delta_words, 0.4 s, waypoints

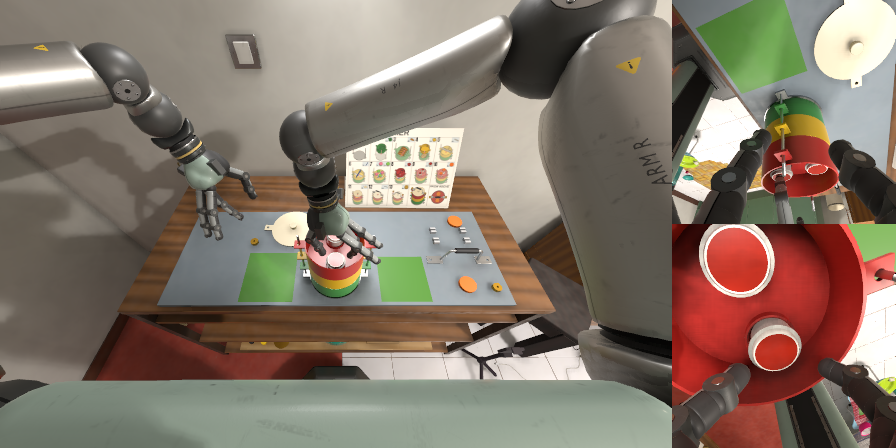R 0 483 289, 16 97 -18, 96 -20 -22, 52, tips 0 -36 145, 23 103 129, 0 34 147, -23 102 130. L -235 417 378, 36 93 -10, 42 -6 90, 45, tips 0 44 145, 23 -92 137, 0 -18 157, -23 -92 137. Base. Head 0 52. Camera 700, 0 79 61, 100 0 0

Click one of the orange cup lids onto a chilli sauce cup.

R left 1 up 4 tipaway 0 open 1t500499500i500500500m500500500r500501499 L right 0t500500500i500500500m500500500r500500501 B500500500 E501500
